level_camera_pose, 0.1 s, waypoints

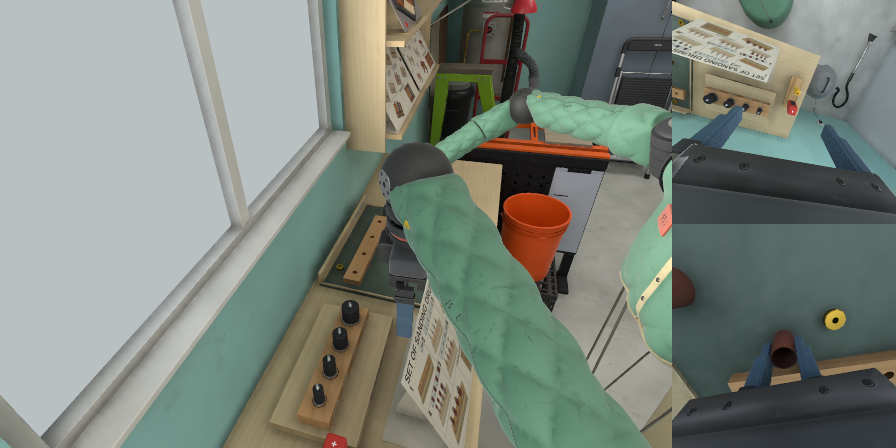R 166 1014 1315, 0 100 0, -31 0 -95, 30. L 81 474 449, 0 100 0, -26 0 -97, 110. Base. Camera 1058, -4 59 81, 100 6 0
R541753579500600500469500405030 L520619362500600500474500403110 B500500500

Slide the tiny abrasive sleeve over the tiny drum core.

R539744575500600499469499405024
